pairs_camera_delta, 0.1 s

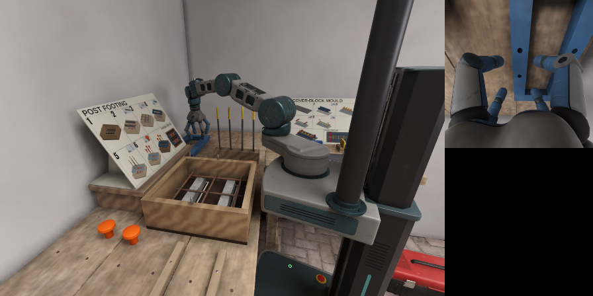R -146 -85 1232, 7 87 49, -54 -38 75, 85, tips 0 -52 157, 52 0 158, 0 52 158, -52 0 157. Base. Camera 470, -3 -93 -37

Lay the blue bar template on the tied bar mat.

position x=-2 y=+4 z=+3 rotation rx=+0.4 ry=-0.1 rz=+0.2 grip=+1 thumb thumb_x=+0 thumb_y=+0 thumb_z=+0 index index_x=+1 index_y=+0 index_z=+0 middle middle_x=+0 middle_y=+0 middle_z=+0 ring ring_x=-1 ring_y=+0 ring_z=+0 | base forward=+0 left=+0 turn_left=+0.0
